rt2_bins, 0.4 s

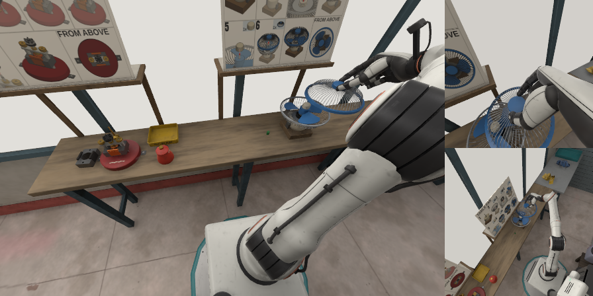R 531 -431 1044, 43 48 -76, 74 -67 -1, 31, tips 21 30 176, 21 101 178, 9 64 89, -14 60 80, -31 59 72. Base. Camera 16 142 1369, 62 -10 -77, -16 -99 0

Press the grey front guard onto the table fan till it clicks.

0 138 189 101 128 128 136 226 128 128 128 128 128 128 128 128 128 128 128 128 128 128 128 128 128 128
